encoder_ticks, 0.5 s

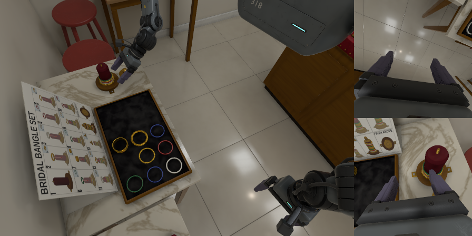R joints 23 80 -90 112 32 -40 -96, 386 -456 103, 72 -19 -66, -26 -97 0, 78. L joints 85 68 -100 122 -75 -10 -45, 376 326 228, 3 -4 -100, -12 -99 3, 94. Torso joints 633. Base. Camera 643 169 829, -37 -33 -87, -73 68 5
2307,2958,1028,3322,2409,1597,952,78,3012,2827,909,3431,1190,1940,1535,94,633,0,0,2048

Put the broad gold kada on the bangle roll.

2383,2812,1041,3266,2325,1587,874,78,3011,2826,908,3429,1191,1939,1534,94,634,0,0,2048
